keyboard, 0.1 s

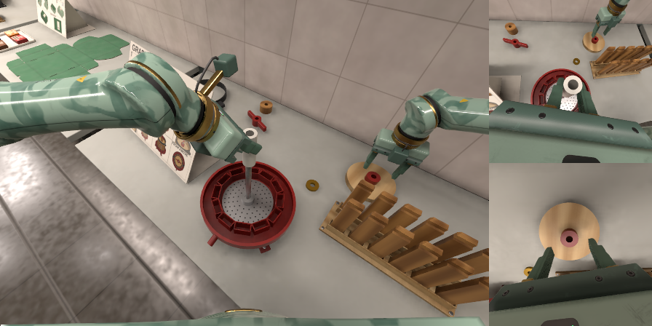R 395 507 374, 0 100 0, 88 0 -48, 67. L 10 304 288, 57 74 36, 53 0 -84, 26. Base. Head -1 52. Camera 1436, 0 79 62, 100 0 0

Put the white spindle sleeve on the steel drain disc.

L> f15 x10
